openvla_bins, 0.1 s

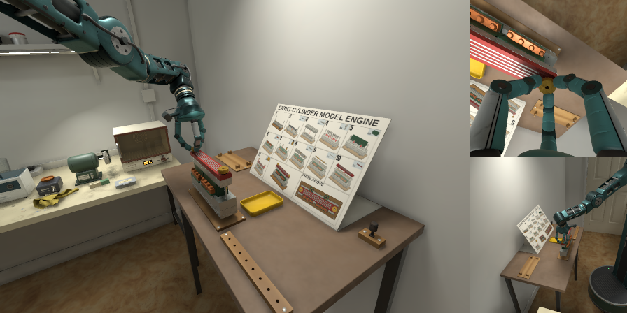R -138 -34 725, 8 93 36, -48 -28 83, 21, tips 0 -20 152, 15 8 151, -17 10 152. Base. Camera 395, -7 -93 -37

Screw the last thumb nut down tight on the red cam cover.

128 128 128 128 128 128 15 128 124 130 132 130 130 123 130 130 128 128 128
